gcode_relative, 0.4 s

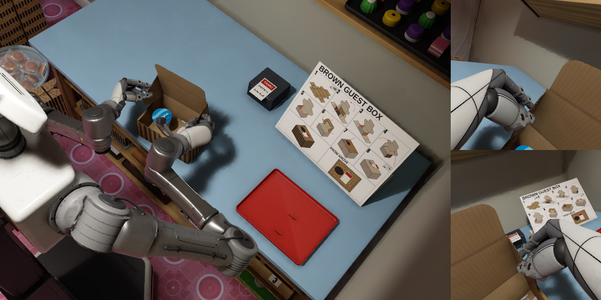R 567 -78 989, 58 55 -59, 75 -66 12, 5, tips 17 41 135, 25 66 137, 7 59 136, -11 55 130. L 529 120 988, 81 -34 -48, -44 -89 -12, 4, tips 17 -40 135, 26 -62 138, 6 -57 137, -12 -50 130. Base. Camera -54 -621 2213, 42 29 -86, 67 -74 8

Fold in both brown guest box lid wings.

T1 G91 G1 X-18.8 Y-8.6 Z-24.3 A1.9 B-9.3 C0.0 S0.0
T2 G91 G1 X-20.7 Y0.8 Z-24.5 A1.9 B-9.3 C0.0 S0.0
T2 M100 (thumb) 0.8 1.2 0.1
